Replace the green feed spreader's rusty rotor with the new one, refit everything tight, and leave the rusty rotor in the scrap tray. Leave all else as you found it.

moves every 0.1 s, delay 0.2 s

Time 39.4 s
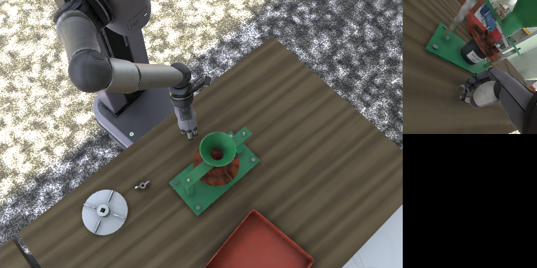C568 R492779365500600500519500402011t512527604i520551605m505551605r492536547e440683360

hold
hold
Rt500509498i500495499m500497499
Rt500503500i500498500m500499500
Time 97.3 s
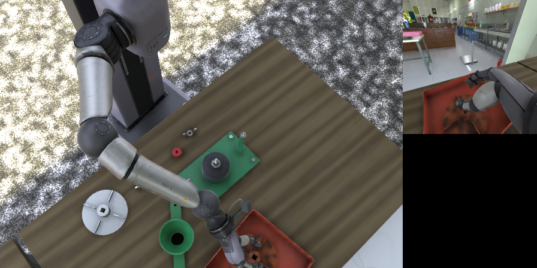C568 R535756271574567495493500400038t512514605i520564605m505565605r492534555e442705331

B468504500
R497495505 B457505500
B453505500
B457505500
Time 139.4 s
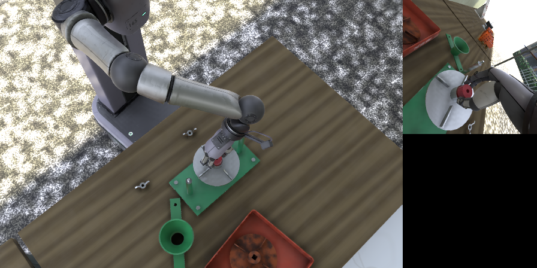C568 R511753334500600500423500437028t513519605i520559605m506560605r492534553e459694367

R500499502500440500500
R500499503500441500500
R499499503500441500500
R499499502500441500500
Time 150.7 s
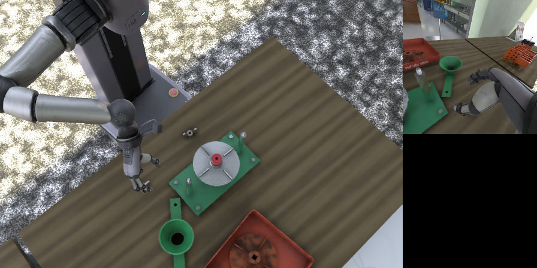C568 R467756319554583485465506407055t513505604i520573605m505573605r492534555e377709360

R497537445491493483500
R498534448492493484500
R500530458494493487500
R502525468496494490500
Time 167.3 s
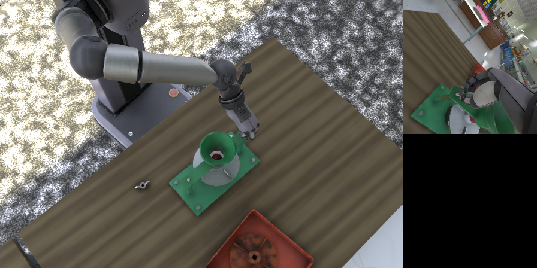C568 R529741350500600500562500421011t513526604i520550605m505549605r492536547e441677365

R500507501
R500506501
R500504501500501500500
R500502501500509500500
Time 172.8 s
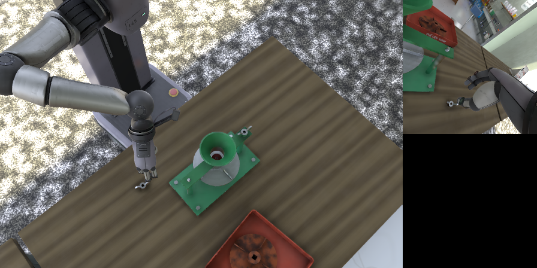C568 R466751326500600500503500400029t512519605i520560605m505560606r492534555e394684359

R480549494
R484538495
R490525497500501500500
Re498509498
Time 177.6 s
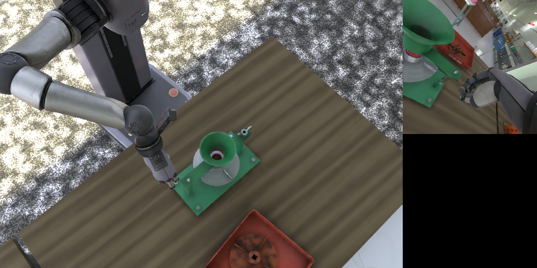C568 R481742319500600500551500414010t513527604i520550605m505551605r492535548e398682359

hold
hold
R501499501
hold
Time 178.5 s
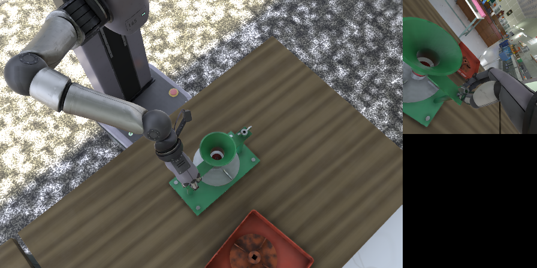C568 R492741318500600500562500421010t513527604i520550605m505551605r492535548e407681358

R500506501
R500504501500501500500
R500502501500509500500
R500502501500519500500
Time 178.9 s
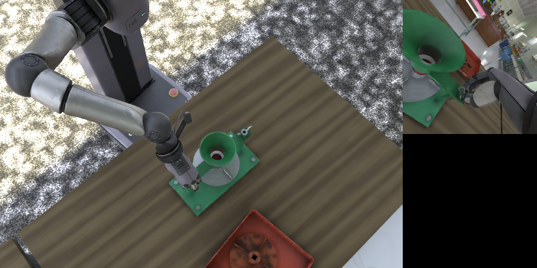C568 R492744317500600500562500421010t513527604i520550605m505551605r492535548e407681357

R501500501500526500500
R501499501499528500500
R501499501499529500500t501509497i499496499m500496499r500501499
R501499501499528500500t502509497
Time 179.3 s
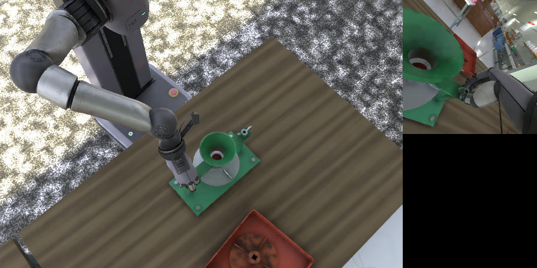C568 R492745318500600500543500410010t512527604i520549605m505552605r492535548e411679358

R500498501500520500500
R500497501t503507498i499497499
R500497501
R500497501t503508498
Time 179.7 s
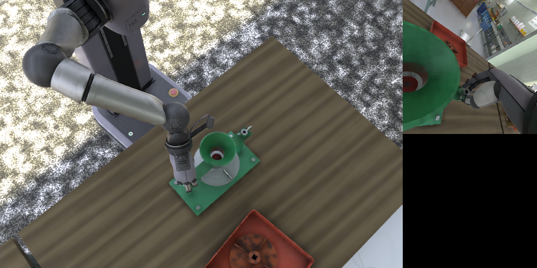C568 R492745318500600500516500401011t511527604i520549605m505552605r492536547e418676360

Rt503509498
Rt503511497i499496498
Rt503512497m500495498
Ri499495499
Rt502506499i499498500m500497499
Rt500499500i500499500m499500500
Rt500498500i500501500m500502500
Rt500497500i500503500m500503500
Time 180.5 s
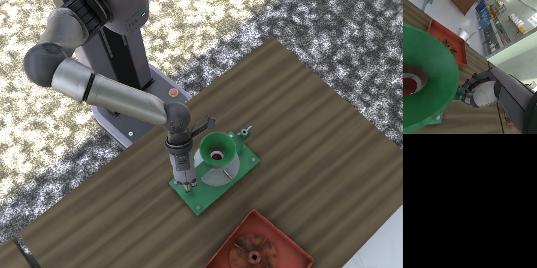C568 R492744318500600500515500401011t512527604i520549605m506552606r492536547e419676360

Rt500497500i500504500m500504500
Rt501495500i500507500m500505500r500499502
Rt501497500i500506500r500499504
Rr500499504
Rr500499505
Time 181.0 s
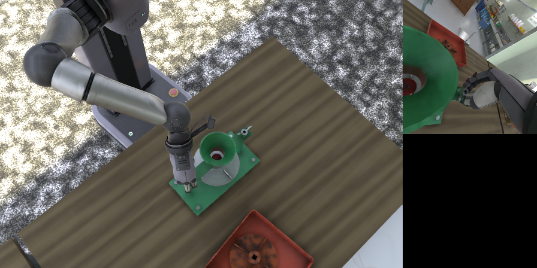C568 R492744318500600500515500401020t512522605i520554605m505557606r492536547e419675360

Rr500499504
R500495501t500493500i500507500m500507500r500499504
R500486501t500485500i500516500m500515500
R500479501t500477500i499523500m500522500
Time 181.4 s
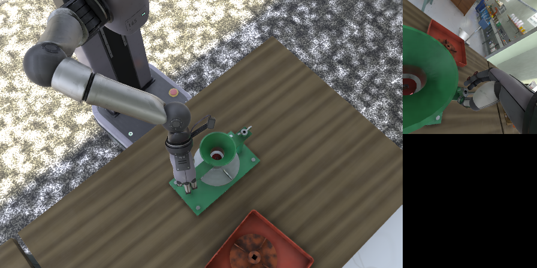C568 R492744318500600500515500401025t512520605i520558605m505559606r492535553e419676360

R500475501t500479500i499520500m500520500
R500479502i500512499m500513499
hold
hold
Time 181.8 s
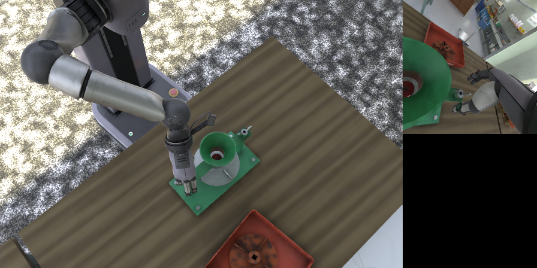C568 R492739317500600500515500401069t512499605i520581606m505580606r492534555e418674361

R501498501i500501500
hold
hold
hold
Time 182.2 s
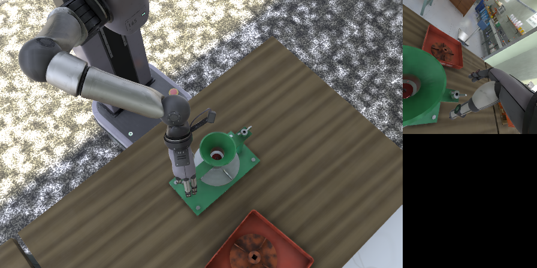C568 R492736318500600500515500401079t512494604i520586605m505586605r492534555e417673362

Rt501499500i499500500m500494500
Rt500498500i496502500m499479495
Rt500497499i494503499m499460479
Rt500497499i494502499m500459462
Rm500475468
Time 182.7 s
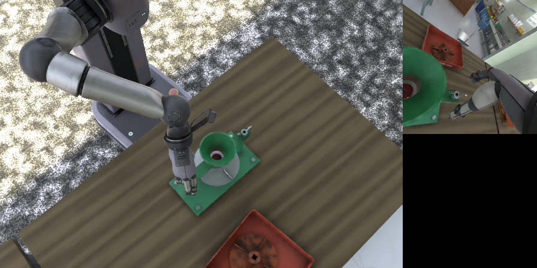C568 R492736318500600500515500401074t513493604i518588605m505571602r492534555e418673362

hold
Rt500499500m501498492
Rm501499495
Rt500508501i500496501
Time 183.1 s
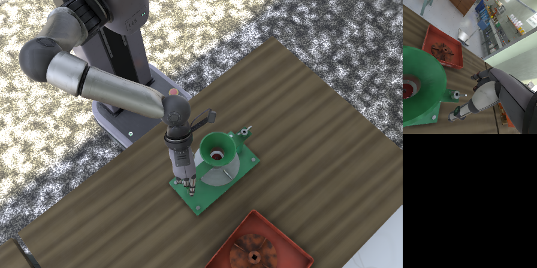C568 R492736318500600500515500401060t513490603i513589604m505537567r492534555e418673362

R499500501498498499500t500512501i500488501
R497501502496495498500t500513501i500488501
R495502503493490497500t500512500i500488500
R494502503491487497500t500502500i500498500
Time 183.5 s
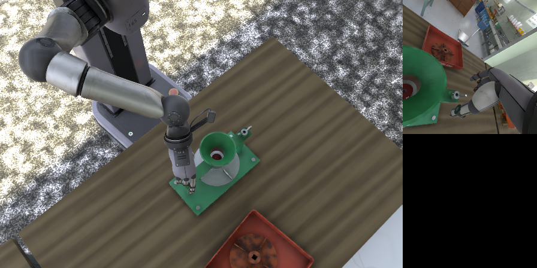C568 R492736317501600499516499401046t513499605i513580605m506536563r492534555e417673362

R494503504489484496500t500507500i500493500m500500498r500500499
R493504504488483496500t500501500i500499500m499500500r500500501
R493505505487482495500t500505500i500495500m500500499r500500499
R493507505488482495500t500501500i500498500m500500501r500500501
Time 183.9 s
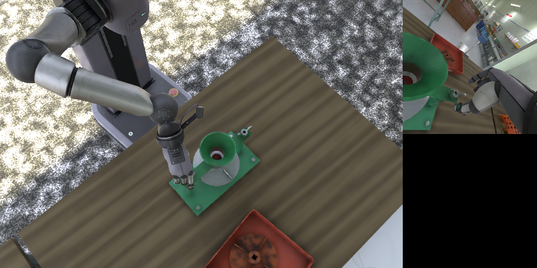C568 R490737318506599489531487406034t513507605i513571605m506536562r492534555e411674361

R493511505489484496500t500501500i500497500
R495515504491487497500t500506500i500492500m500500499r500500499
R497518503494491498500t500501500i500498500m500501500r500500499
R499519502i500502500r500499500
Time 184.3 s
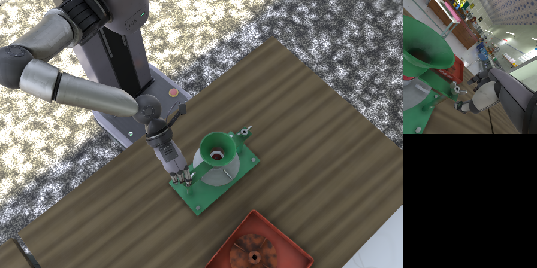C568 R488740319514596477548473417030t513509605i513568605m505536562r492534556e401678360

R500514501m500500501r500500501
hold
R500502501
hold
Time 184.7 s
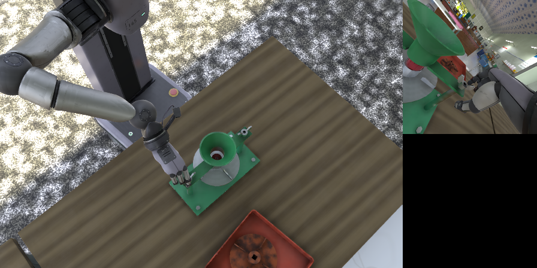C568 R488746319517595474552469421029t512510605i513568605m505537563r492534555e398682359

hold
R490499506
R482499513e476511503
R484499524
R495500531
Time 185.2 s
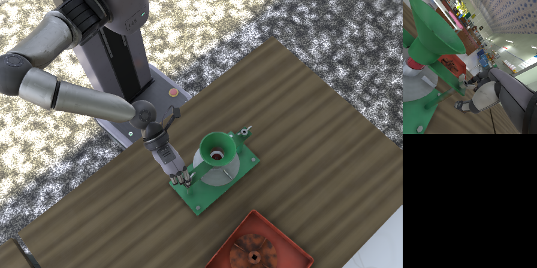C568 R487746319517595474552469421030t512510605i513568605m505537563r492534556e397683359

R511499529i499496500
R524500521
R531500506i500494500
R531500492i501495500
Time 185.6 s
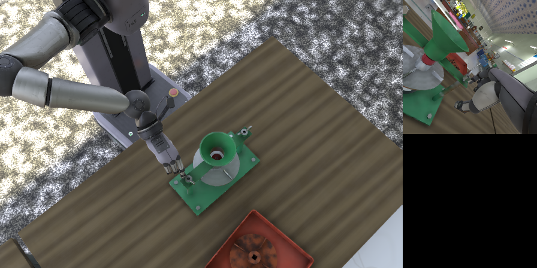C568 R484746327517595474552469420032t512510605i512573605m505537563r492534556e393684359

R521500478i501498500
R507501471i501500500
R491500472e489511497
R478500478i501503500e475513499
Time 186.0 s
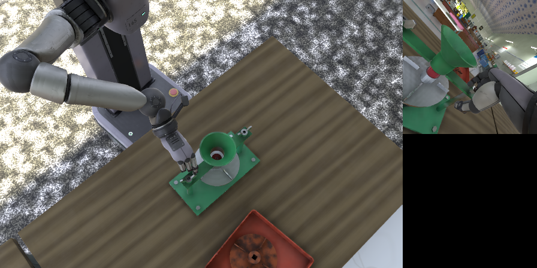C568 R493746326517595474552469420028t512510605i512565605m505537563r492534556e404680359

R470500492i500504500
R469500506i500505500
R477500520i499504500
R489499530
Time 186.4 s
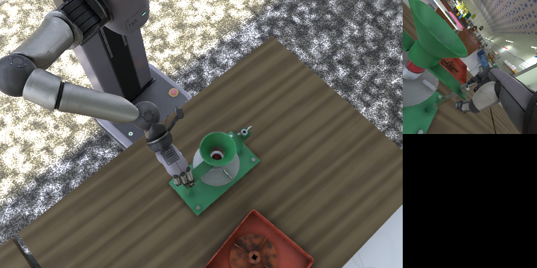C568 R488746318517595474553469421029t512510605i514566605m505537563r492534556e398683358

R505499532i499499500
R519499528i499496500
R529499515i500495500
R533500502
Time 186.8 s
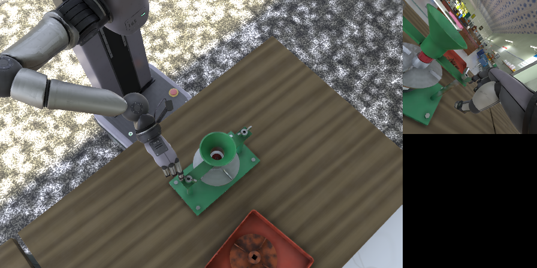C568 R483746326517595474552469421032t512510605i513573605m505537563r492534556e392685359

R527500486i501496501
R517500475
R501500470i501500500e499507497
R486500472i500502500
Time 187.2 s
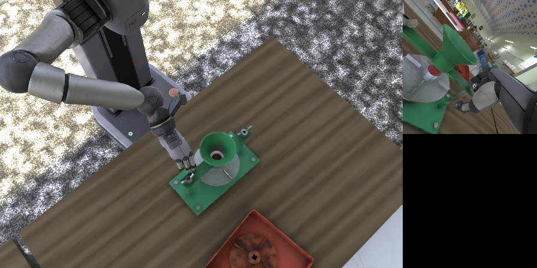C568 R492746328517595474552469420029t512510605i512567605m505537563r492534556e403680359

R474500483i500504500
R468500496i499505500
R472500512i499505500
R480500525i499503500
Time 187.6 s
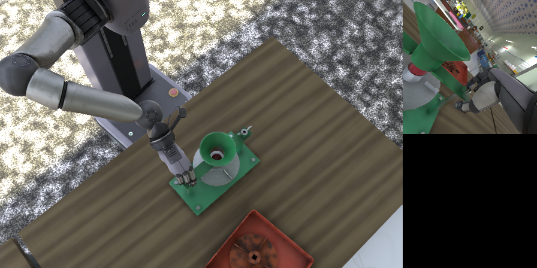C568 R490746319517595474552469421028t512510605i513565605m505537563r492534556e400683358

R496499532
R510499532
R523499523i500496500
R531500511
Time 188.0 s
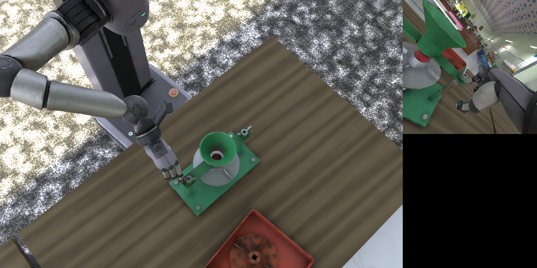C568 R482747324517595474552469421032t512510605i512573605m505537563r492534556e392686359

R531500496i501495500e533492495
R526500482
R511500472i501499500
R496500469i501501500
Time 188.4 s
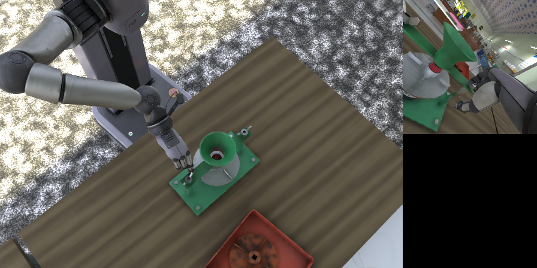C568 R490747329517595474552469420029t512510605i512568605m505537563r492534556e402681359

R481500475
R471499486i500503500
R469500502i500504500
R473500516i499504500e466515504
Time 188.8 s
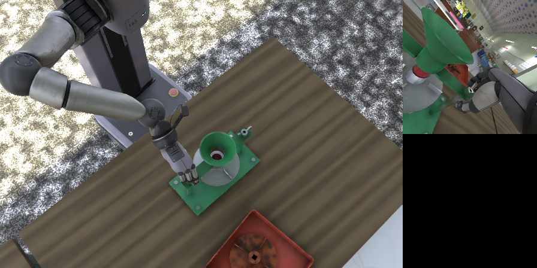C568 R491747319517595474552469421028t512510605i513565605m505537563r492534556e402682358

R485500528
R499499533
R515499529
R526499520i500496500
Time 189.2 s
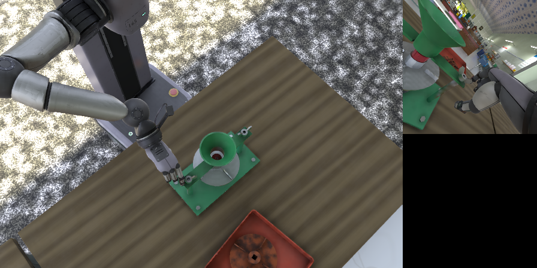C568 R482747322517595474552469421032t512510605i513572605m505537563r492534556e392686359

R532500506i501495500
R531500492i501495500
R521500478i501498500
R507500470
